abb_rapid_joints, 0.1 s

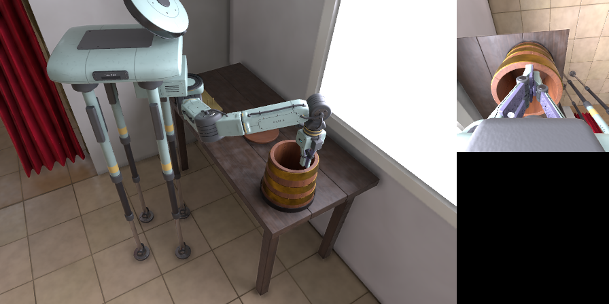R joints 82 109 -80 74 107 -105 66, 648 -383 258, -2 1 -100, -94 -34 1, 0. Torso joints 602. Base. Camera 293 -1200 1103, 7 72 -69, 100 -8 1
MoveAbsJ [81.7,109.3,-80.0,74.1,107.1,-105.4,66.4], vmax, fine, tool0;
g_MoveTo 0.0;
Set_torso [602.2];
Set_base [0.0,0.0,0.0];

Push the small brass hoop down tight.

MoveAbsJ [78.3,108.1,-82.4,65.8,104.1,-104.9,62.0], vmax, fine, tool0;
